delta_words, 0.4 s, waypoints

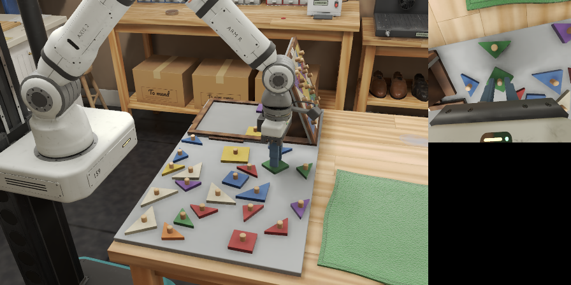R 127 567 845, 0 100 0, -37 0 -93, 22. Base. Camera 1504, -2 52 85, 100 5 0

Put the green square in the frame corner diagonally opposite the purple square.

R up 1 away 1 close 22 B500500500
